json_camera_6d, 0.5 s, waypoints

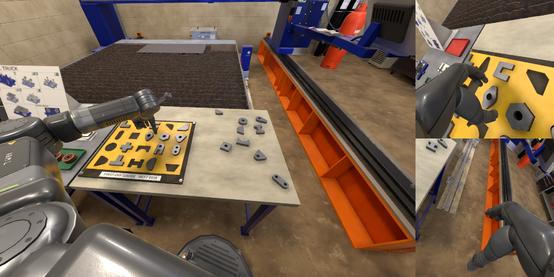R 491 157 294, 1 69 73, 34 -69 64, 96, tips 15 -12 123, 21 106 124, 4 106 125, -13 107 122, -28 104 102. L -283 -50 684, 0 68 73, 77 47 -44, 60, tips 16 -9 125, 24 -84 125, 7 -84 125, -10 -40 65, -21 -40 59. Base. Head 20 45. Camera 1391, -1 -68 -73
{"right": {"position": [0.491, 0.157, 0.294], "rotation": [-0.939, -0.244, 0.242, 0.343, -0.686, 0.642], "gripper": 0.096, "thumb": [0.015, -0.012, 0.123], "index": [0.021, 0.106, 0.124], "middle": [0.004, 0.106, 0.125], "ring": [-0.013, 0.107, 0.122], "little": [-0.028, 0.104, 0.102]}, "left": {"position": [-0.283, -0.050, 0.684], "rotation": [0.639, -0.564, 0.523, 0.769, 0.466, -0.438], "gripper": 0.060, "thumb": [0.016, -0.009, 0.125], "index": [0.024, -0.084, 0.125], "middle": [0.007, -0.084, 0.125], "ring": [-0.010, -0.040, 0.065], "little": [-0.021, -0.040, 0.059]}, "base": [0.000, 0.000, 0.000], "head": [0.350, 0.784]}

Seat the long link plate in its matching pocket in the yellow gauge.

{"right": {"position": [0.491, 0.158, 0.294], "rotation": [-0.939, -0.244, 0.241, 0.343, -0.686, 0.641], "gripper": 0.096, "thumb": [0.015, -0.012, 0.123], "index": [0.021, 0.106, 0.124], "middle": [0.004, 0.106, 0.125], "ring": [-0.013, 0.107, 0.122], "little": [-0.028, 0.104, 0.102]}, "left": {"position": [-0.099, 0.008, 0.629], "rotation": [0.942, -0.254, 0.219, 0.335, 0.684, -0.648], "gripper": 0.060, "thumb": [0.015, -0.010, 0.125], "index": [0.024, -0.085, 0.125], "middle": [0.007, -0.084, 0.125], "ring": [-0.010, -0.040, 0.066], "little": [-0.021, -0.039, 0.060]}, "base": [0.000, 0.000, 0.000], "head": [0.350, 0.784]}
